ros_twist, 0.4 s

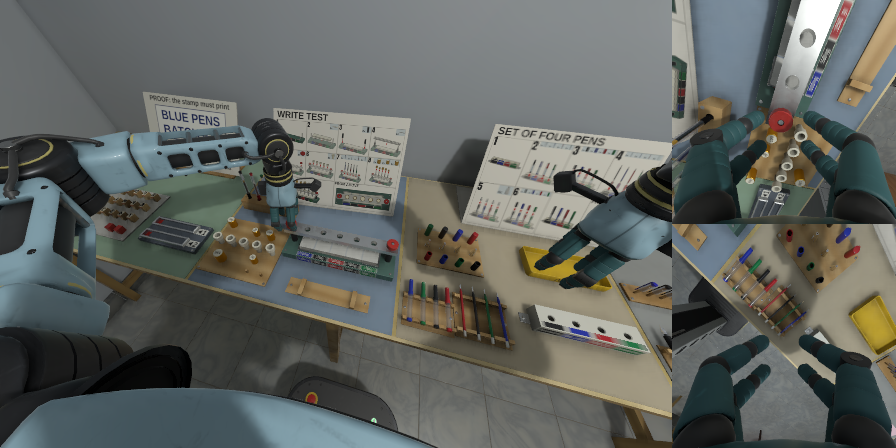R 391 -278 258, 0 0 -100, 76 -65 0, 30, tips 19 -23 131, 19 23 131, -19 24 131, -19 -23 131. L 473 246 122, -1 3 -100, -95 -30 0, 40, tips 19 28 131, 19 -28 131, -19 -28 131, -19 27 131. Base. Head 15 50. Camera 128 20 568, 62 17 -77, 26 -97 0

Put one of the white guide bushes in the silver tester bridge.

right_twist: {linear: {x: 0.000, y: 0.000, z: 0.000}, angular: {x: 0.00, y: 0.00, z: 0.00}}
right_gripper: {position: 0.030}
right_thumb: {thumb_x: 0.000, thumb_y: 0.000, thumb_z: 0.000}
right_index: {index_x: 0.000, index_y: 0.000, index_z: 0.000}
right_middle: {middle_x: 0.000, middle_y: 0.000, middle_z: 0.000}
right_ring: {ring_x: 0.000, ring_y: 0.000, ring_z: 0.000}
left_twist: {linear: {x: -0.064, y: 0.027, z: 0.026}, angular: {x: 0.20, y: 0.20, z: 1.75}}
left_gripper: {position: 0.039}
left_thumb: {thumb_x: 0.000, thumb_y: 0.000, thumb_z: 0.000}
left_index: {index_x: 0.000, index_y: 0.000, index_z: 0.000}
left_middle: {middle_x: 0.000, middle_y: 0.000, middle_z: 0.000}
left_ring: {ring_x: 0.000, ring_y: 0.000, ring_z: 0.000}
cmd_vel: {linear: {x: 0.000, y: 0.000}, angular: {z: 0.000}}
head: {pan: 0.00, tilt: 0.00}
